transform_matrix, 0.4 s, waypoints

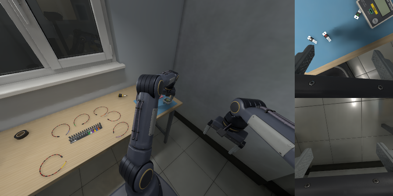R 441 68 155, 0 0 -100, 0 100 0, 110. L 496 494 102, -2 15 -99, 83 -55 -10, 100. Camera 23 71 619, 45 63 -63, 81 -58 0
right matrix: -1.000 0.000 -0.002 0.441 0.000 1.000 -0.001 0.068 0.002 -0.001 -1.000 0.155; gripper: 0.110
left matrix: 0.562 0.827 -0.022 0.496 0.820 -0.553 0.149 0.494 0.111 -0.102 -0.989 0.102; gripper: 0.100

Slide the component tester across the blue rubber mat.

right matrix: -1.000 0.000 -0.001 0.440 0.000 1.000 -0.001 0.068 0.001 -0.001 -1.000 0.155
left matrix: 0.036 0.999 -0.022 0.564 0.971 -0.030 0.237 0.514 0.237 -0.030 -0.971 0.086
